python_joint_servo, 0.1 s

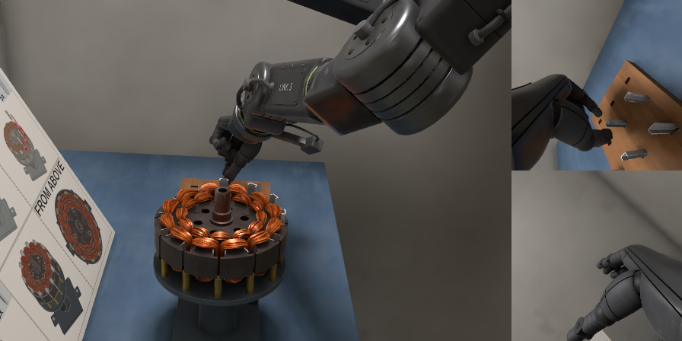R joints 4 0 -7 103 44 -14 50, 587 -85 389, 58 81 12, 81 -59 5, 81, tips 13 -10 103, 18 89 104, 3 90 105, -11 90 102, -24 88 86. L joints 39 16 -88 77 26 -29 -13, 442 -57 64, 40 6 -91, -7 100 3, 10, tips 13 -23 104, 13 -56 105, 5 -37 62, -9 -34 55, -18 -33 50. Torso joints 916. Base. Camera 363 899 572, 3 -89 -46, -100 -7 6
right.servo_j([0.076, -0.001, -0.129, 1.804, 0.769, -0.244, 0.880])
right.gripper.move(0.081)
right.move_thumb(0.013, -0.010, 0.103)
right.move_index(0.018, 0.089, 0.104)
right.move_middle(0.003, 0.090, 0.105)
right.move_ring(-0.011, 0.090, 0.102)
right.move_little(-0.024, 0.088, 0.086)
left.servo_j([0.681, 0.286, -1.543, 1.341, 0.447, -0.501, -0.222])
left.gripper.move(0.010)
left.move_thumb(0.013, -0.023, 0.104)
left.move_index(0.013, -0.056, 0.105)
left.move_middle(0.005, -0.037, 0.062)
left.move_ring(-0.009, -0.034, 0.055)
left.move_little(-0.018, -0.033, 0.050)
torso.move(0.916)
base.move(0.000, 0.000, 0.000)

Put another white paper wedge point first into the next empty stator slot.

left.servo_j([0.676, 0.272, -1.548, 1.310, 0.449, -0.487, -0.227])
left.gripper.move(0.004)
left.move_thumb(0.013, -0.028, 0.104)
left.move_index(0.013, -0.052, 0.105)
left.move_little(-0.018, -0.033, 0.049)
